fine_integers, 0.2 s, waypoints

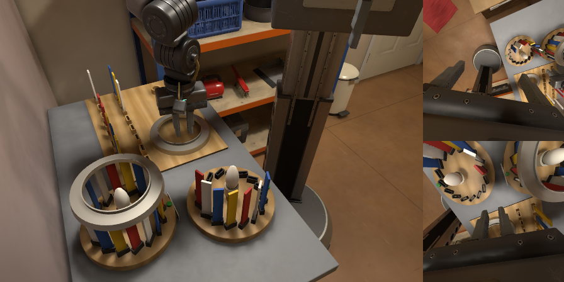R 390 -371 258, 0 1 -100, 42 -91 0, 20. L 457 -1 546, 0 0 -100, 0 -100 0, 110. Base. Camera 954 -221 759, -72 -10 -68, -14 99 0
39023,-37052,25846,-30624,-6791,-42,2002,45735,-85,54592,-31414,-20,9,11000,0,0,0

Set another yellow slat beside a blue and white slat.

37618,-43501,25386,-30634,-7020,17,2002,45799,-108,54531,-31405,-21,-4,11000,15,-4,-4
